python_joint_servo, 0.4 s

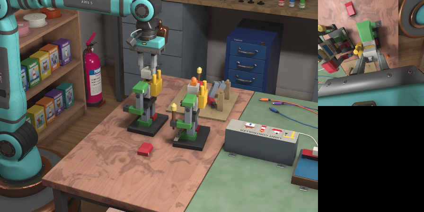R joints 20 -2 93 0 88 -85, 606 -199 217, 0 0 -100, -91 42 0, 32. Camera 607 -1789 937, 2 88 -48, 100 -3 0
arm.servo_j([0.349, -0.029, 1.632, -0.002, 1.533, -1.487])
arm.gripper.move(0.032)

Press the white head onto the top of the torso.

arm.servo_j([0.349, -0.030, 1.659, -0.002, 1.507, -1.487])
arm.gripper.move(0.000)
